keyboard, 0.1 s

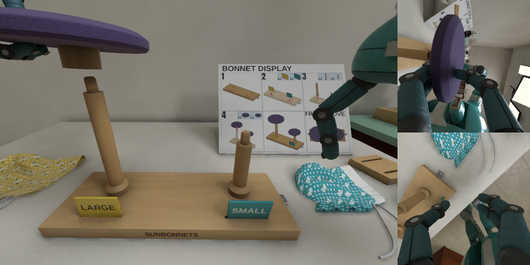R 202 104 160, 0 100 0, 70 1 -71, 52, tips 0 -35 146, 12 34 146, -12 34 146. L -218 -64 240, 95 21 24, 20 -98 6, 18, tips 0 -9 136, 12 -44 147, -12 -44 147. Base. Head 0 23. Camera 264, 0 40 92, 100 0 0

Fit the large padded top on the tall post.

L> d2 f5 w2 j1 x15
